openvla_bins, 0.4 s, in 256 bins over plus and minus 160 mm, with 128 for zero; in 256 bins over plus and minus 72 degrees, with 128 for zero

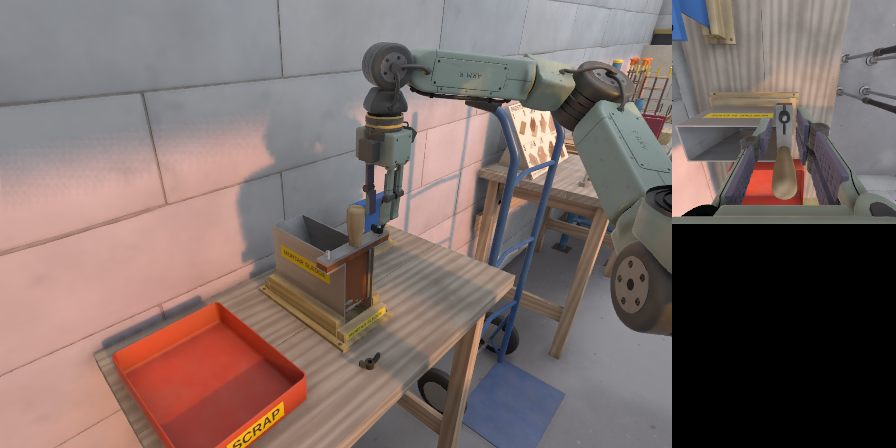R 82 -29 712, 0 89 45, 70 32 -64, 31. Base. Camera 527, 0 -89 -45

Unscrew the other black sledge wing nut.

128 143 136 128 128 128 66 128 128 128
